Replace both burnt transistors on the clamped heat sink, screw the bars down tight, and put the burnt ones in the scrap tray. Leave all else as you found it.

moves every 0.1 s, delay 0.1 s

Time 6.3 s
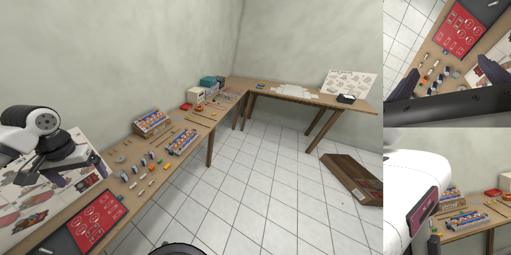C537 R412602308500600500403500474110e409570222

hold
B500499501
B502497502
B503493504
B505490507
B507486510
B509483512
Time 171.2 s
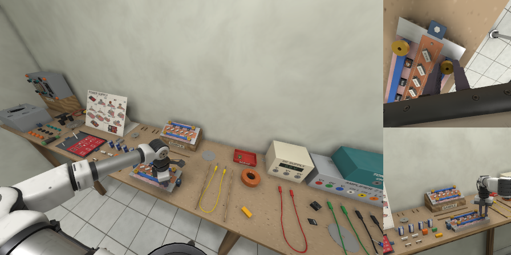C537 R467653336500600500520500402022e409572270

R499500500500555500500
R499500500500555500500
R499500501500556500500
R499500501500556500500
R499500501500556500500
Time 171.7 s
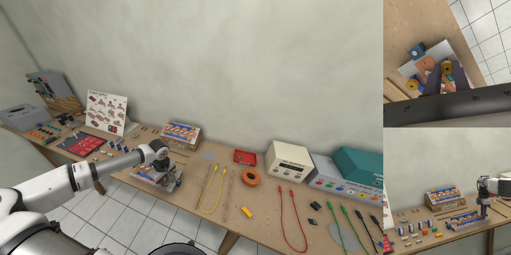C537 R467653336500600500430500429022e409573270

R499500501500556500500
R499500501500556500500
R500500501500556500500
R500500501500556500500
R500500501500552500510
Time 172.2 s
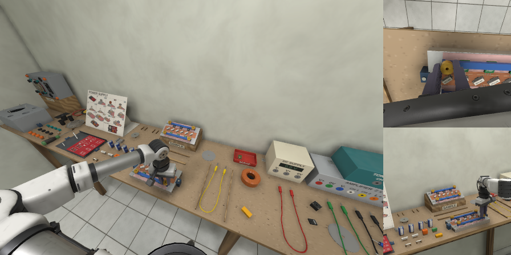C537 R467653336500600500402500519022e409573270

R500500501500534500500
R500500501500514500500
hold
hold
hold
R500500500500478500500e499503499
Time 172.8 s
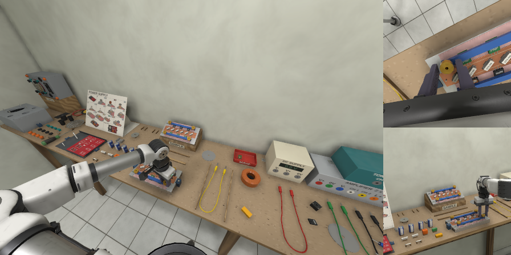C537 R467653336500600500417500556032e409573270

R500500500500456500500
R500500500500445500500
R500500499500445500500
R500500500500444500500
R500500500500444500500
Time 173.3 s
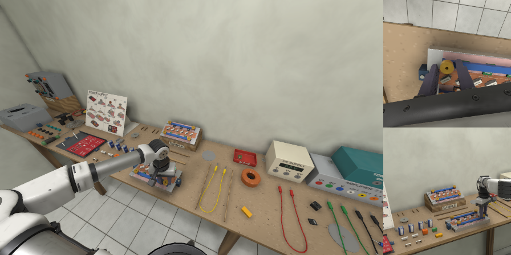C537 R467653336500600500400500492032e409573270

R500500500500444500500
R500500500500444500500e499501499
R500500500500444500500
R500500500500444500500
R500500500500444500500
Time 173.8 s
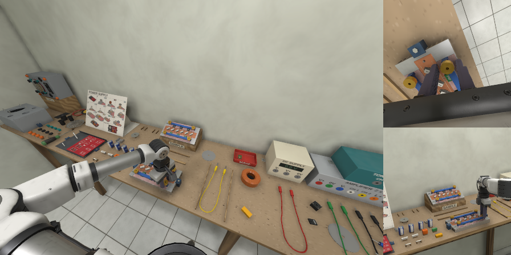C537 R467653336500600500452500412032e409573270

R500500500500444500500
R500500500500444500500
R500500500500445500500
R500500500500445500500
R500500500500444500500e500501500
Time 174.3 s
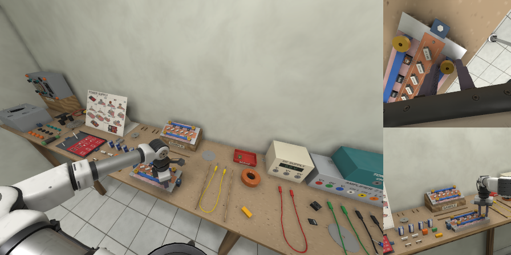C537 R467653336500600499546500411032e410571271

R500500500500444500500
R500500500500444500500
R500500500500444500500
R500500500501444500500
R500500500501444500500
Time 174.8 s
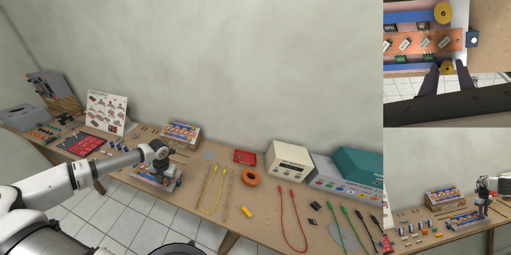C537 R467653336500600499599500489032e410570271

R500500500500444500500
R500500500499444500500
R500500500500445500500e501498501
R500500500500445500500
R500500500500444500500
